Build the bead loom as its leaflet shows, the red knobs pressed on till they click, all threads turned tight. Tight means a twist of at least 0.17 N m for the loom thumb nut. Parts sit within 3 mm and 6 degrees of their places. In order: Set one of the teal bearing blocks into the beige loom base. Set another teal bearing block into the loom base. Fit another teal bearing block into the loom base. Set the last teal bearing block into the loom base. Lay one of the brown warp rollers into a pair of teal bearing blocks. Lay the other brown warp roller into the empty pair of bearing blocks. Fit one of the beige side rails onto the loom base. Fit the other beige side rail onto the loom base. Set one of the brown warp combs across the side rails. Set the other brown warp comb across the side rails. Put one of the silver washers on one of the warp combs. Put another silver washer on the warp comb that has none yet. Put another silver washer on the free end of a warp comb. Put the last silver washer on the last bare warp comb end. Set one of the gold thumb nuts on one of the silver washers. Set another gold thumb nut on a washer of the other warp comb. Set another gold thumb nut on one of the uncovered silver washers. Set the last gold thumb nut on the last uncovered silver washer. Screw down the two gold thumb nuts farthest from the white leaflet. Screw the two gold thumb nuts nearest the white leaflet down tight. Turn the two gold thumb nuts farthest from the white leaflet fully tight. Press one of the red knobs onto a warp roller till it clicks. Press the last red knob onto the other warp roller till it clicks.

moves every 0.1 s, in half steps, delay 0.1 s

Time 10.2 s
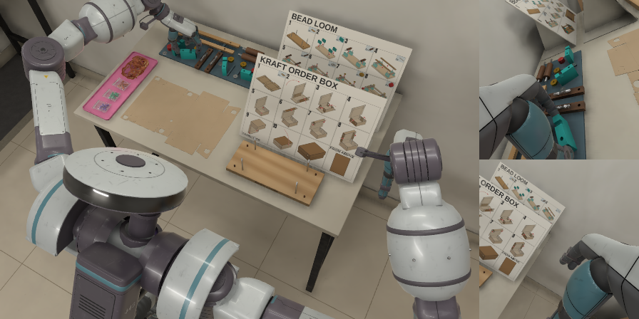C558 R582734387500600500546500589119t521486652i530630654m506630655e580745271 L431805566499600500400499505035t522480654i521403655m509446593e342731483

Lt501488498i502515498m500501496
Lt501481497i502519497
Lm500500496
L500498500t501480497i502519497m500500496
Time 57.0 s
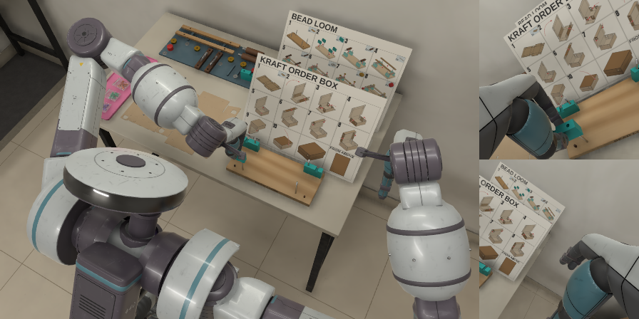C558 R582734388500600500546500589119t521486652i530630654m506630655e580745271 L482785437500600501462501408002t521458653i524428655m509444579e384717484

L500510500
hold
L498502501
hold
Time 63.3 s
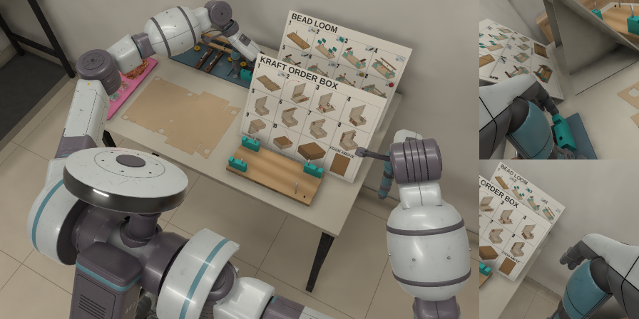C558 R582734388500600500546500589119t521486652i530630654m506630655e580745271 L491805536500600501409499541042t521484654i521399655m509445593e375752490

Lt500501500i500501500e503494501
Lt501496499i501504499m500500499
Lt501489498i501511498m500501496
Lt501481497i502518497
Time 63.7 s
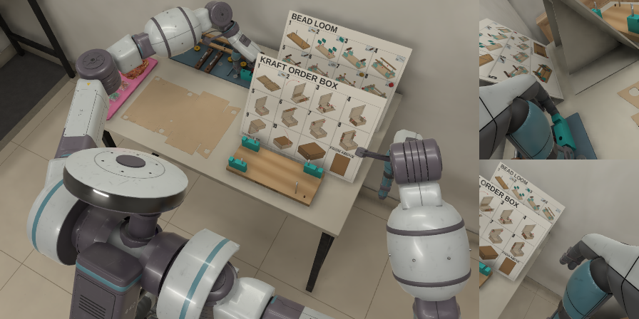C558 R582734387500600500546500589119t521486652i530630654m506630655e580745271 L492806536500600501409499541035t521480653i522404655m509445592e376751490

Lm500500496
Lt501480497i502519497m500500496
Lm500500496
Lt501481497m500500496
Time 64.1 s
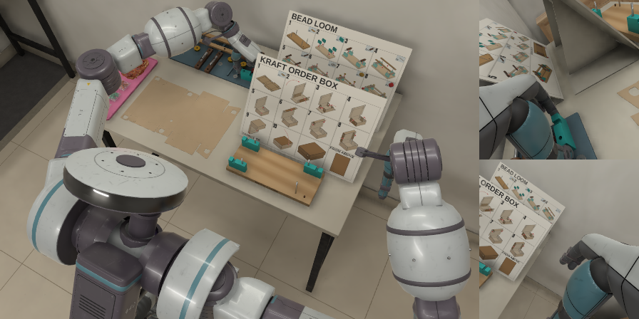C558 R582734388500600500546500589119t521486652i530630654m506630655e580745271 L492806536500600501409499541033t521479653i521404654m509446586e376751490

Lm500500496
L497492499
L496480495m500500496
L489456490
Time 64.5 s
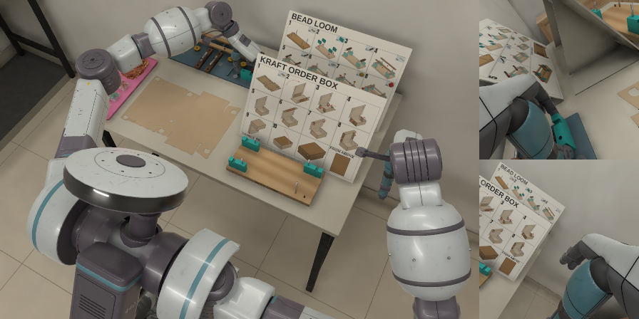C558 R582734388500600500546500589119t521486652i530630654m506630655e580745271 L491805535500600501409499541033t521479653i521404654m509446582e375751490

L479428479e471464500
L467404466m500498499e454452496
L459396453e445450494
L450410437498502501500e432462491
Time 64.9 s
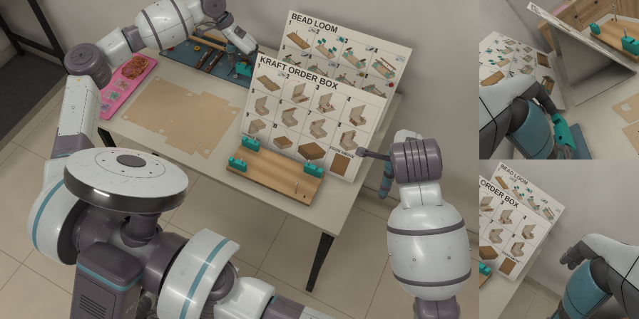C558 R582734388500600500546500589119t521486652i530630654m506630655e580745271 L487790530500600502409499541034t521479653i521404654m509445579e369745489

L442436421e417476487
L439464404e407486483
L441484388497502499500e405492479
L449498376e413498478
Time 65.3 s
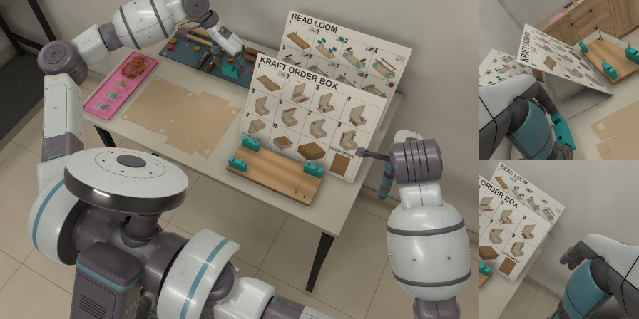C558 R582734388500600500546500589119t521486652i530630654m506630655e580745271 L475778513500600502409499542034t521479653i521404654m509444579e353739486

L463502370e429498479
L481502366498502501500e456494485
L502502363e476492491
L521500366e499488498
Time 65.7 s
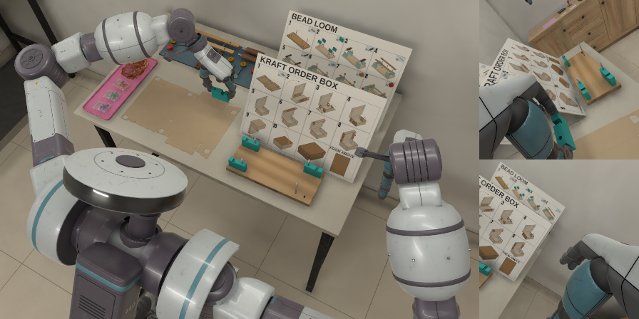C558 R581734387500600500546500589119t521486652i530630654m506630655e580745271 L469778490500600502409499542034t521479653i521404654m509444579e338737482

L538502369496502500500e525486506
L553500375e547476512
L566502378497504499500e566474516
L575502385e587472518
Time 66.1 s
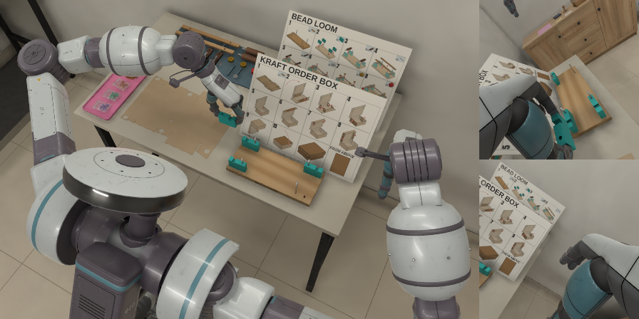C558 R581734388500600500546500589119t521486652i530630654m506630655e580745271 L477777461500600501410500543034t521479653i521404654m509444579e342733483

L587502391e602474518
L595498398e618470513
L599500403e624470508
L603500408499502498500e630470501
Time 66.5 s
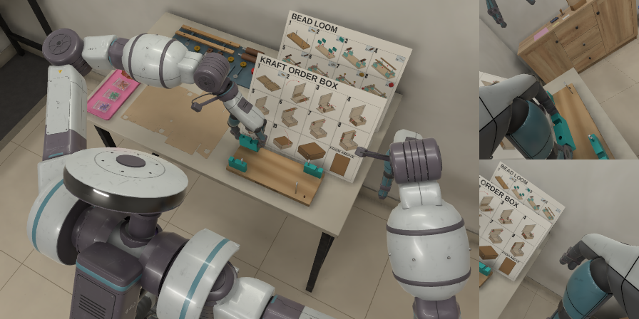C558 R582734388500600500546500589119t521486652i530630654m506630655e580745271 L493778441500600501410500544034t521479653i521404654m509444579e362727486

L607500412e635468492
L609502416e632474487
L608502423499502498500e631478478
L597510432
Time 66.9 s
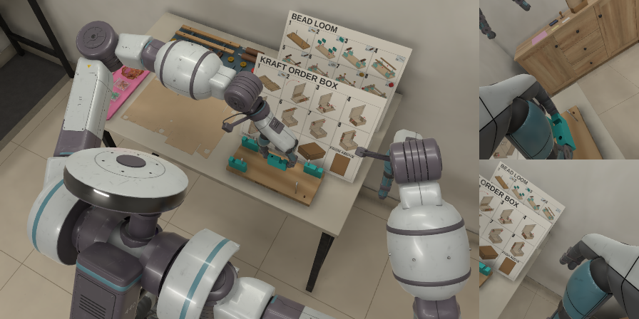C558 R582734388500600500546500589119t521486652i530630654m506630655e580745272 L517778421500600500411500545034t521479653i521404654m509444579e389721485

L582522448
L561526464
L535526480
L515516493
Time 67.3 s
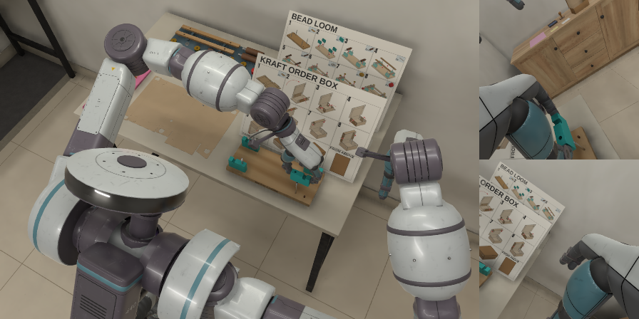C558 R582734388500600500546500589119t521486652i530630654m506630655e581746272 L531782411500600500411499546034t521479653i521404654m509444579e409720481

L504508498
hold
hold
hold
hold
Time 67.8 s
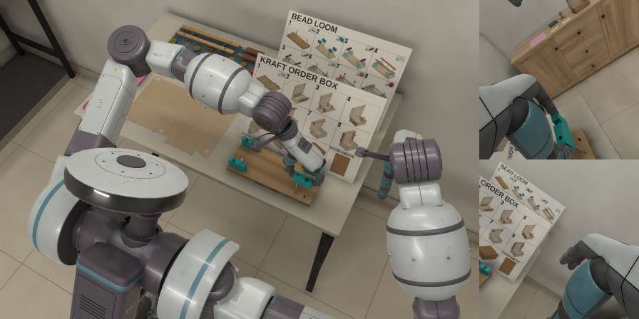C558 R582734388500600500546500589119t521486652i530630654m506630655e581746272 L532783411500600500411500546034t521479653i521404654m509444579e411721481

L502504499
L502508499498502501500e504498498
L502508499e502498499
L500508500e502500499
L500512500e504508500
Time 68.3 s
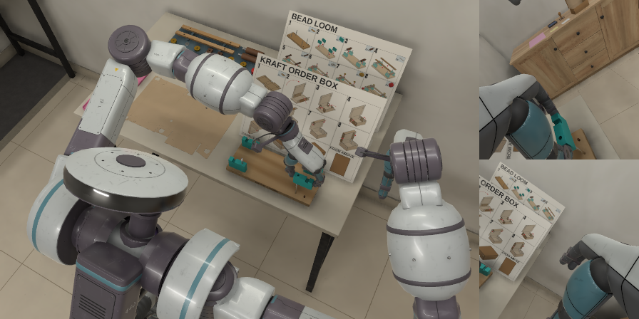C558 R582734388500600500546500589119t521486652i530630654m506630655e580745271 L533784410500600500412500547034t521479653i521404654m509444579e412721481

L500512500e503508501
L500512500
L500512500
L500512500
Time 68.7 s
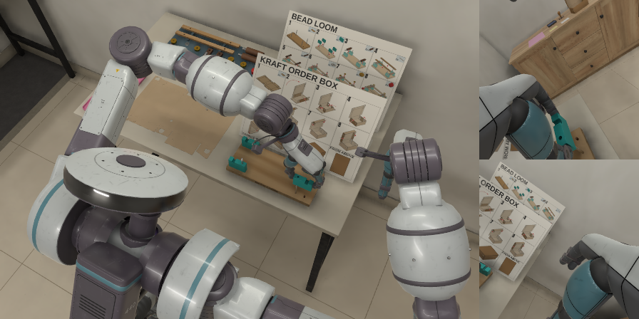C558 R582734388500600500546500589119t521486652i530630654m506630655e580745271 L533787410500600499412500547034t521479653i521405654m509444579e412723481

L500512500
L500510500
L500510500
hold
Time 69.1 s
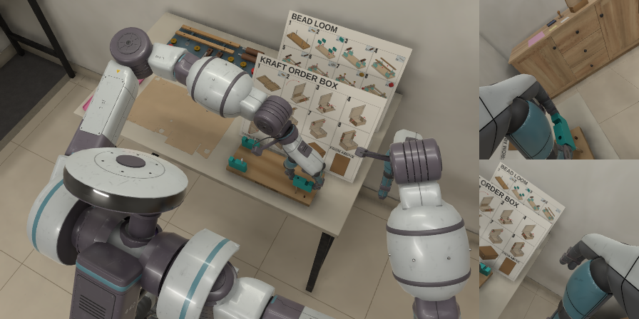C558 R581734387500600500546500589119t521486652i530630654m506630655e580745271 L533789410500600500412500547034t521479653i521404654m509444579e412724481

hold
hold
L500498500
hold
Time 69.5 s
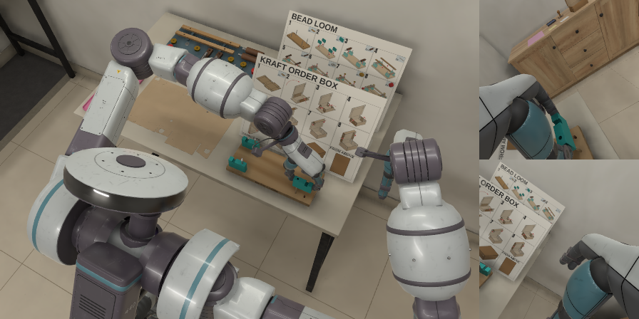C558 R582734388500600500546500589119t521486652i530630654m506630655e580745271 L533790410500600500412500547034t521479653i521405654m509444579e412724481

L500506500
L500520500
L500534500
L500546500e505518502
L498546501502500499500
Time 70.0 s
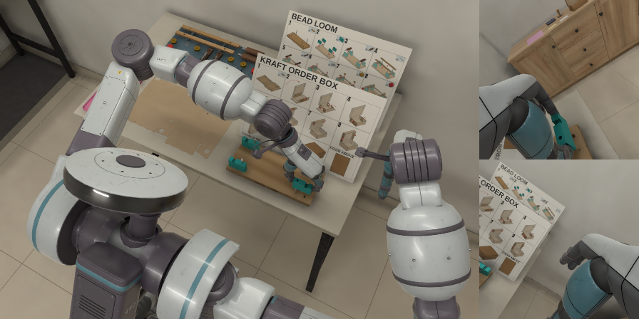C558 R582734387500600500546500589119t521486652i530630654m506630655e580745271 L533793410500600500412500547034t521479653i521405654m509444579e412726482

L498538501t501482497
L500528500t500491499i501509499
L500518500t499500500i500500501
L500510500t500501500i500499500
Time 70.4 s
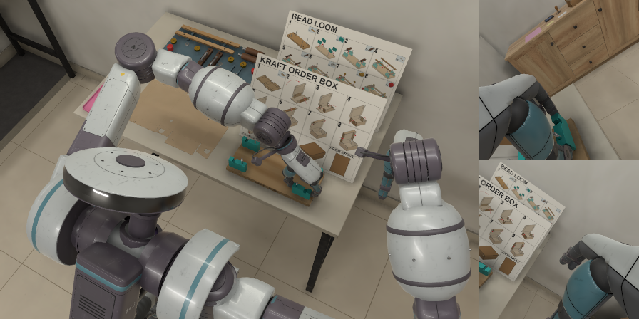C558 R582734388500600500546500589119t521486652i530630654m506630655e580745271 L532800410500600500412500547034t521479653i521404654m509444579e413730482

hold
Lt500501500i500500499
Lt500501500i500499500
Lt500506500i500495500m500500501
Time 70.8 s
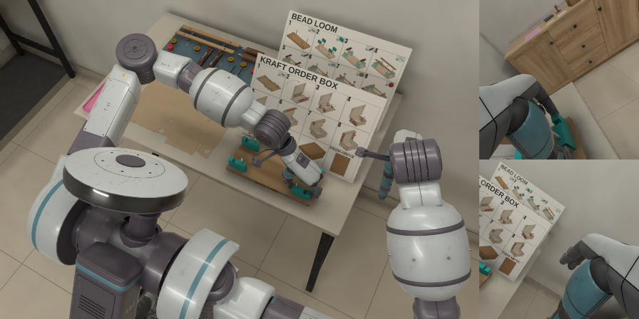C558 R582734388500600500546500589119t521486652i530630654m506630655e580745271 L532802410500600500412500547038t521481653i521402654m509444579e413730482

Lt500507500i500493500m500501506
Lt500505500i500496500m500502509
Lm500502509
Lm500500507
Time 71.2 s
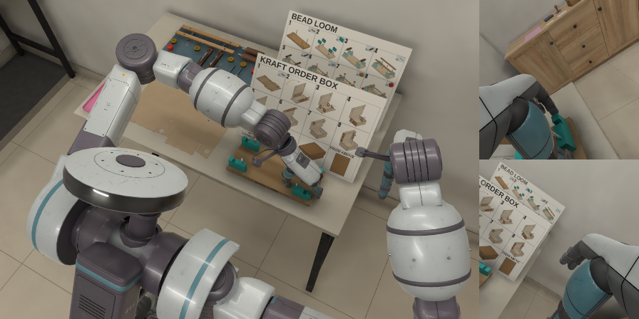C558 R582734388500600500546500589119t521486652i530630654m506630655e580745271 L532802410500600500412500547046t521487653i521396654m509445585e413730482

L500498500m500500505
L500486500500498500500
L498468501498496501500t500498500i500502500
L493440503498490501500t500494500i500506500e488458497
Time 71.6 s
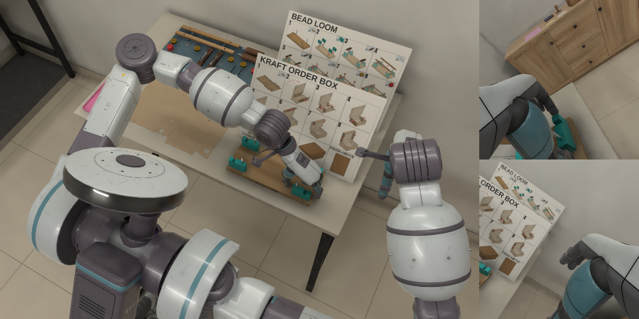C558 R582734388500600500546500589119t521486652i530630654m506630655e580745271 L532802410500600500412500547046t521488653i521396654m509446592e413730482

L484424509498484501500t500491500i500509500e473442494
L461426520496478502500t500489500i501510500e444440501
L432444535496472502500t500489500i501510500
L405472552496470502500t500490500i501511500
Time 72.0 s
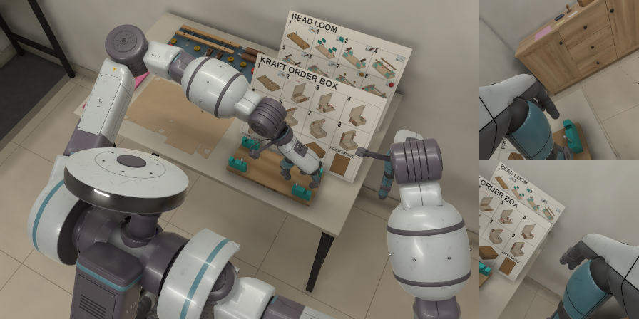C558 R582734388500600500546500589119t521486652i530630654m506630655e580745271 L530790412500600499408500539035t521481653i521404654m509446593e407720482

L390490563495470502500t500491500i501511500e367488516
L385500571495470502500t500491500i501511500e352494512
L387500575495470502500t500491500i500504500e349500505
L388500579495470502500t500496500i500504500e350512497
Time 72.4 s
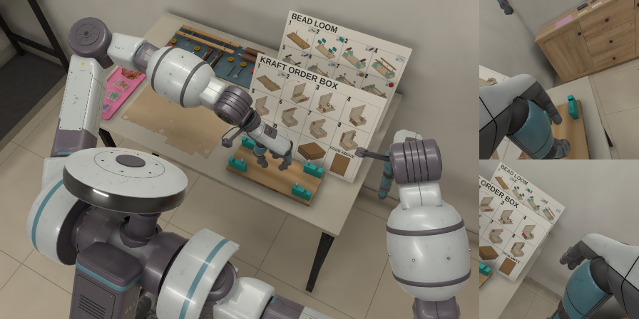C558 R581734388500600500546500589119t521486652i530630654m506630655e580745271 L508784424500600495401501516014t521467653i523419655m509446593e381716484

L392498581495468502500t500496500e355516489
L395500589496468502500t501497499i501504499e358522481
L403502596496470502500t500499500i500501500e363524474
L411502604495470502500t500497499i500502499e379526469
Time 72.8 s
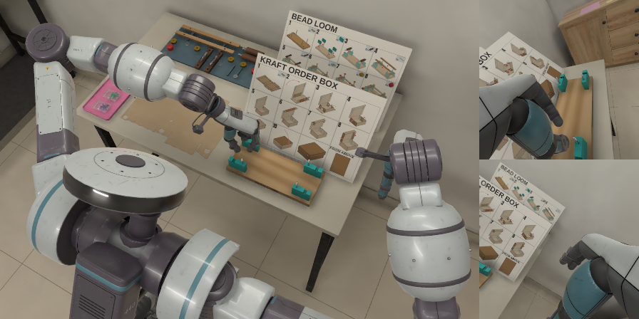C558 R581734387500600500546500589119t521486652i530630654m506630655e580745271 L486784440502600492400501494006t521461653i524423654m509446593e350720482

L420502610495470502500t501490498i501509498m500500497e393526467
L435500619496470500500t500499500i500499500m500499500e412528470
L448502624496470500500t500496499i500503499m500500499e434524475
L464504630496470500500t499505501i499495502m500500502e460516483
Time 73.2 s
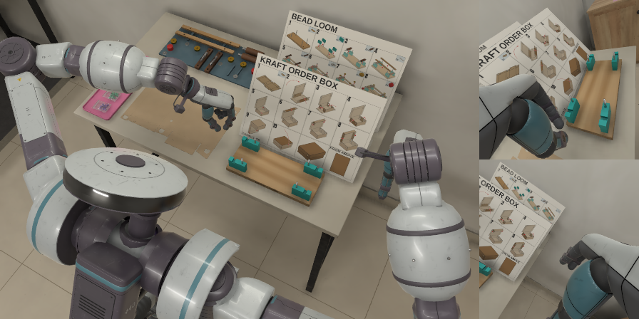C558 R581734388500600500546500589119t521486652i530630654m506630655e580745271 L470784459503599488403500475000t522455652i524429653m509446591e327726476

L480510632497468499500e481514493
L500518632497468499500e507512506
L515522631497468499500e526506514
L533526628497470499500e546502523
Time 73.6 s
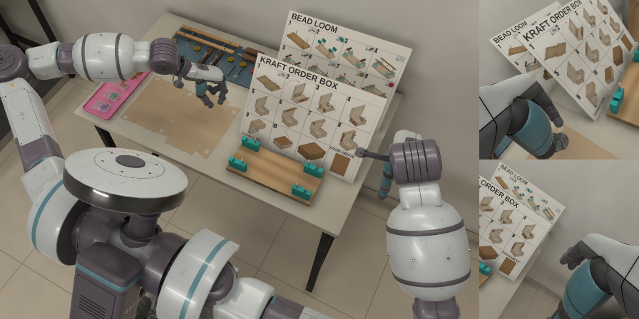C558 R581734387500600500546500589119t521486652i530630654m506630655e580745271 L464786489508599486412500452004t521459653i524424655m509446593e322729474

L545528624499470498500e561504529
L558530619499468498500e574504533
L567530615498468496500e583504533
L575530609498468496500e594506534
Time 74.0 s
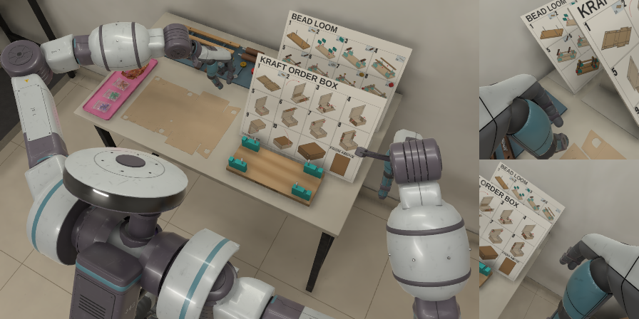C558 R582734388500600500546500589119t521486652i530630654m506630655e580745271 L470790511511598485423499437004t521460653i524424655m509446593e333730479

L581528606500468496500e604504530
L586526599500470496500e606506527
L588526592500470496500e607512522
L585526582501472497500e607516518
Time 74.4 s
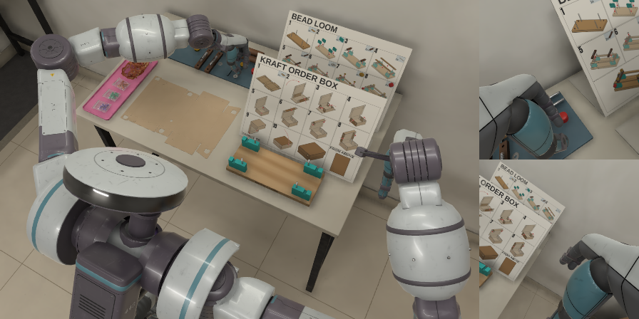C558 R582734388500600500546500589119t521486652i530630654m506630655e580745271 L485796534517597485438498421004t521460653i524424655m509446593e353731485

L579524572503476497500e600512512
L561516554503482497500
L542510534503486497500
L522504514
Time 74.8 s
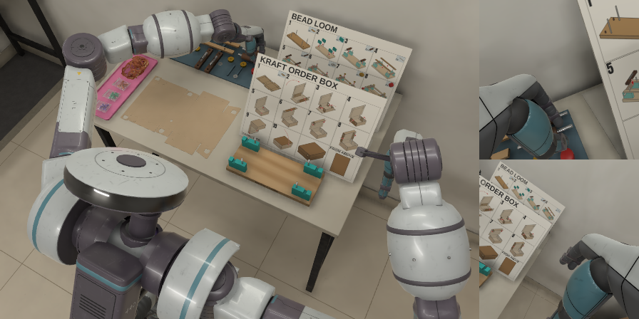C558 R582734388500600500546500589119t521486652i530630654m506630655e580745271 L502802551522597487454499411004t521460653i524424655m509446593e372734488

hold
hold
hold
hold
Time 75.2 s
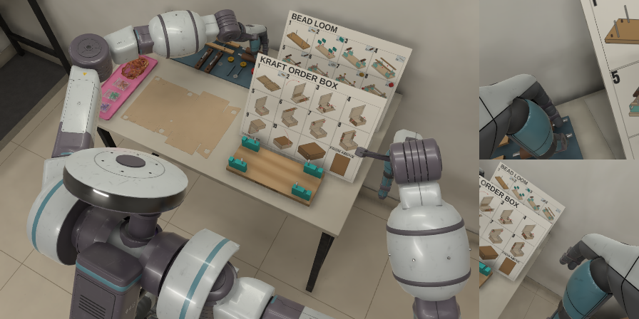C558 R582734388500600500546500589119t521486652i530630654m506630655e580745271 L505802553523597489457500410004t521460653i524424655m509446593e375735488

hold
L502500499
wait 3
L500512500
L500522500
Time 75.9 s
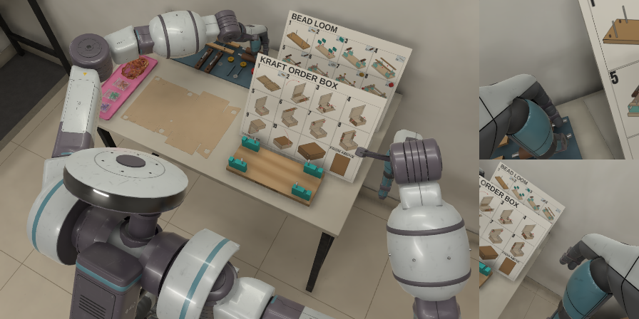C558 R582734388500600500546500589119t521486652i530630654m506630655e580745271 L505802553523597489457500410004t521460653i524424655m509446593e375735488

L500532500498502501500
L500532500
L500526500
L500514500t500499500i500503500
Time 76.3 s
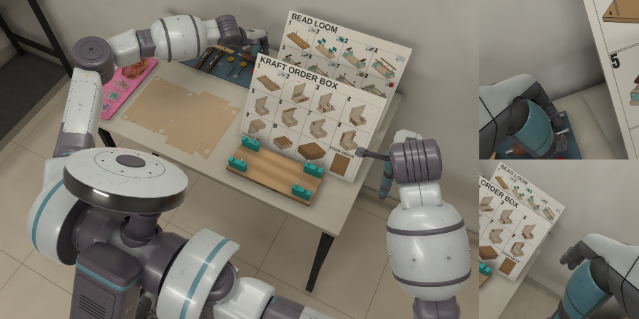C558 R582734388500600500546500589119t521486652i530630654m506630655e580745271 L505808553522597488456499410004t521460653i524424655m509446593e376738489

L500506500t501496500i501506500
Li501506500
Lt500496500i501506500
Lt500497500i501506500
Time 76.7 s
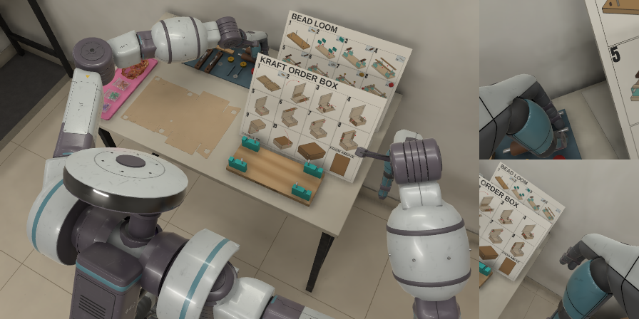C558 R582734388500600500546500589119t521486652i530630654m506630655e580745271 L505809553523597489456499410000t522456653i524429655m509446593e376739489

Lt500501500i500502499
Lt500497499i500505498m500500499
Lt501492498i501507497m500501496
Lt501490497i501508497
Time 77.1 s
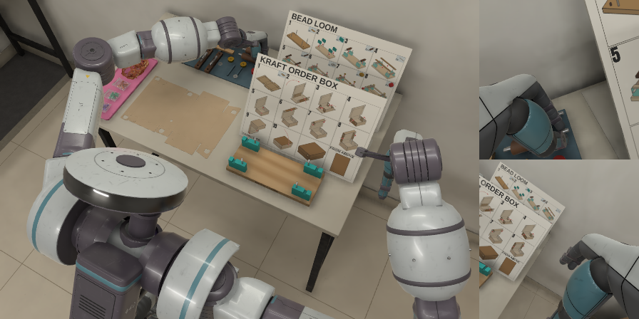C558 R582734388500600500546500589119t521486652i530630654m506630655e580745271 L505809553523597489457499410000t521457653i525432655m509446593e376739489

L498500501m500500496
Lt501490497i501509497m500500496
Lm500500496
Lm500500496
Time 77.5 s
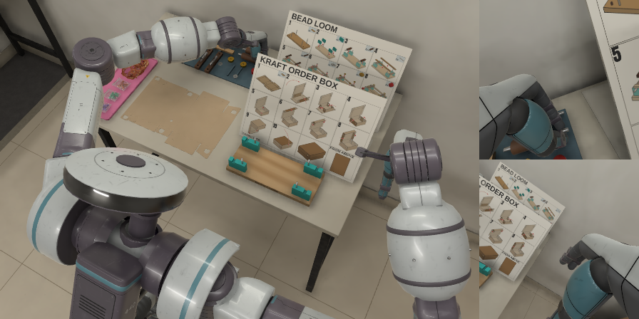C558 R582734388500600500546500589119t521486652i530630654m506630655e580745271 L505810553523597489457499410000t522455653i525432655m509446587e376739489

hold
Lm500500496
L504500498
L510500493500502500500e506496499
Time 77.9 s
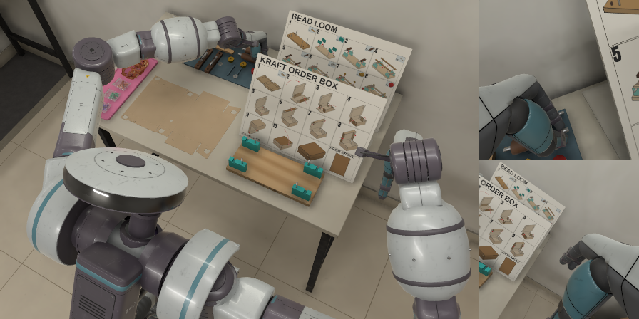C558 R582734388500600500546500589119t521486652i530630654m506630655e580745271 L505809553523597489457499410000t521455653i525432655m509446582e376739489

L522500486m500499498e514490498
L530500480500504500500
L536500477500506500500
L533500476500508500500m500499499
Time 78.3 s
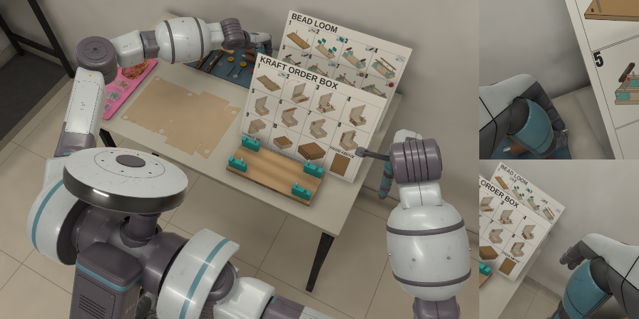C558 R582734388500600500546500589119t521486652i530630654m506630655e580745271 L509809550522597488455499411000t521455653i525432655m509445580e379738489

L526500480500508500500
L517500484500506500500
L510500489502504499500t501495499i501505499
Lt501500500i500501500
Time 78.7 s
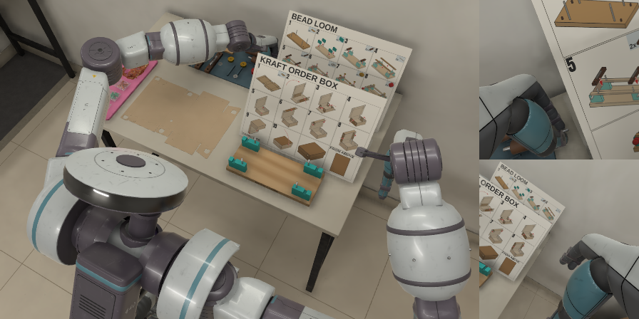C558 R582734388500600500546500589119t521486652i530630654m506630655e580745271 L514810546522597487451499413000t521455653i525432655m509444579e382739489

Lt500501500i500499500
hold
Lt500501500i500499500
Lt500501500i500499500
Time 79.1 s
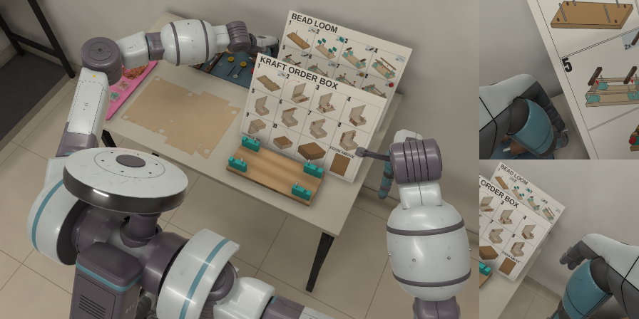C558 R582734388500600500546500589119t521486652i530630654m506630655e580745271 L515809546522597488450500413000t521457653i524431655m509444579e382739489

Lt500505499i499495499m500501501
Lt500506500i499492499m500502505
Lt500504500m500503506
Lm500500508
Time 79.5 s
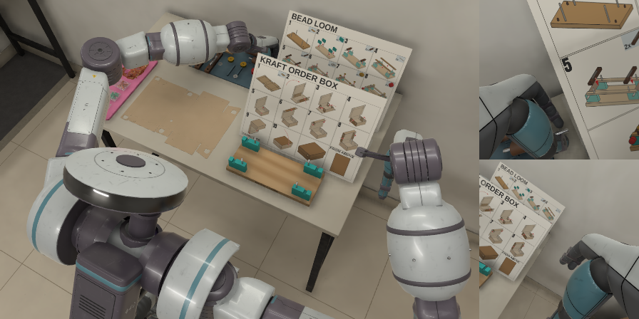C558 R582734388500600500546500589119t521486652i530630654m506630655e580745271 L515810546522597488450500413006t521462653i524425654m509446582e382739489

Lt500499500m500500505
Lt500501500i500498500m500500504
L498494501501502502500t500504500i499496500m500500503
L495486504502502504500m500500503
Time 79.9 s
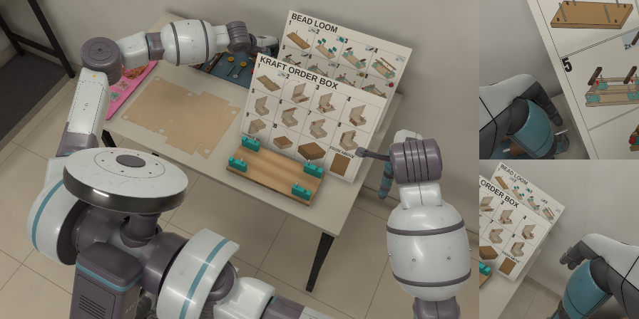C558 R582734388500600500546500589119t521486652i530630654m506630655e580745271 L515810546522597488450500413008t521462653i523421654m509447589e382739489

L489474509504502509500
L480468513509504516500m500499502e506462495
L471466519513504520500
L466468522515506524500
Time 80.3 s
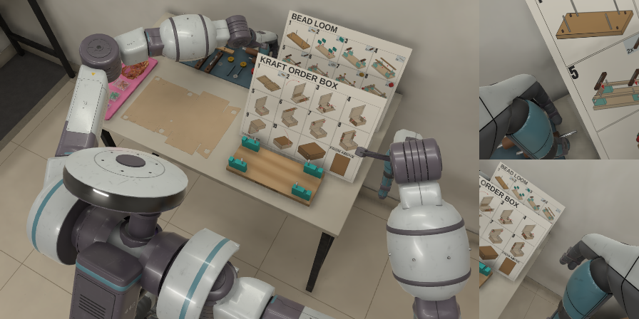C558 R582734388500600500546500589119t521486652i530630654m506630655e580745271 L511804548514599492448500415013t521466653i523418655m509446592e382735488

L470480520512504523500
L477490517510504517500
L485498511
L494500505502500504500
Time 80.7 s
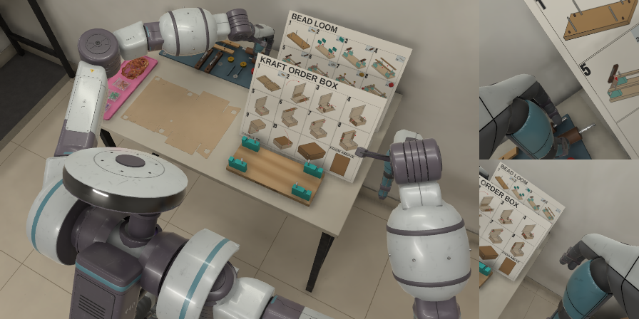C558 R582734387500600500546500589119t521486652i530630654m506630655e580745271 L505801552501600499446500416013t521466653i523418655m509446592e384729487

hold
hold
L499510498501502502500
L498522496503504501500
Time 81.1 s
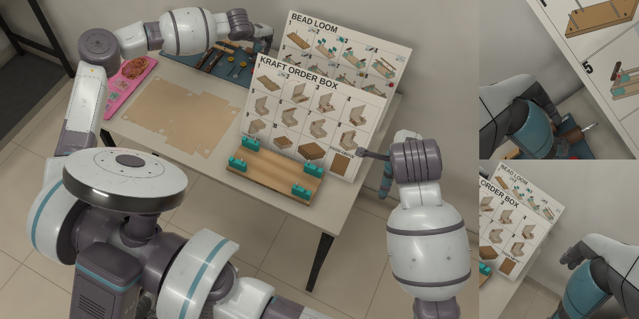C558 R582734388500600500546500589119t521486652i530630654m506630655e580745271 L505801553500600500446500416013t521466653i523418655m509446592e384729487

L498536496
L497538497500502500500e499512503
L497532499500502500500
L500518500t500499500
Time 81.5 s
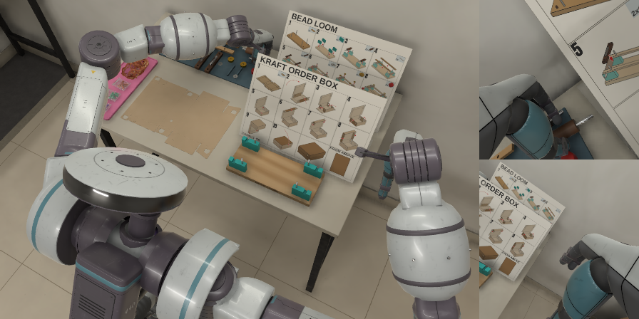C558 R581734388500600500546500589119t521486652i530630654m506630655e580745271 L504808552499600501444500417013t521466653i523418655m509446592e383732488

L500508500t500496500i500504500
hold
Li500504500
Lt500501500i500501500
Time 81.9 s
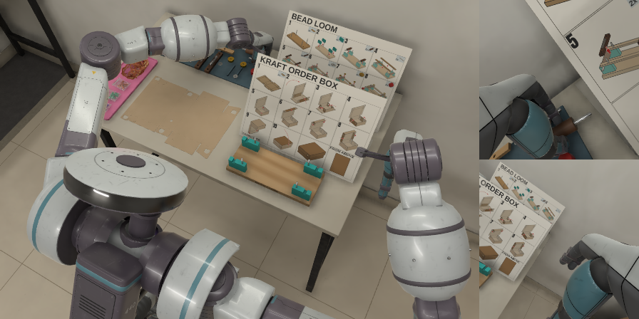C558 R582734388500600500546500589119t521486652i530630654m506630655e580745271 L504809552499600501443500418009t521463653i523420655m509446592e383732488

Lt501496499i501506498m500500499
L500500500t501490498i502511497m500500496
L500498500t501487496i502513496
L500490500m500500496
